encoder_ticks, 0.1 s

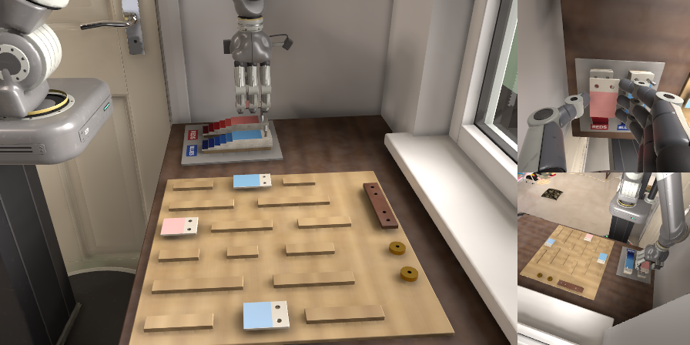R joints -6 28 32 112 -35 55 118, 476 265 100, -1 -1 -100, 12 -99 1, 46, tips 0 -36 176, 30 34 178, 0 33 178, -30 34 178. Torso joints 652. Camera 549 -877 548, -5 86 -50, 100 4 -2
1983,2366,2417,3320,1649,2668,3393,46,0,-36,176,30,34,178,0,33,178,-30,34,178,652

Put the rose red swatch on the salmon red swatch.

1982,2374,2422,3319,1644,2660,3405,31,0,-32,175,30,32,178,0,30,177,-30,31,177,651
